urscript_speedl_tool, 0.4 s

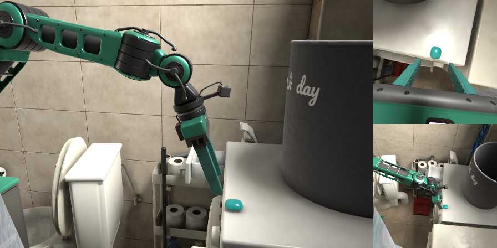R 75 313 583, 35 94 -3, -9 0 -100, 77. Camera 1238, 0 29 96, 100 -1 0

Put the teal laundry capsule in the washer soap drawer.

speedl(in_tool([0.050, 0.002, 0.128, 0.00, -0.11, 0.00]), a=5)
rq_move(102)
